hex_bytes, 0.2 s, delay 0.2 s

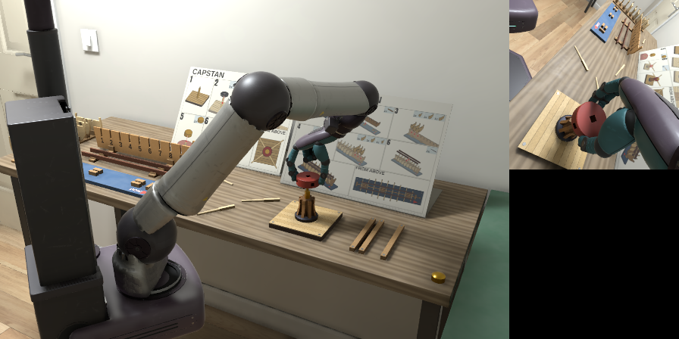R 127 513 1137, 1 100 -1, -87 1 49, 51, tips 15 13 124, 24 80 126, 6 79 125, -10 42 56, -22 42 51. Base. Camera 1439, 0 40 92, 100 1 0

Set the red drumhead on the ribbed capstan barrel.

7FB8028028008008009F88008008008008008008008008008008008008008008007FE804800
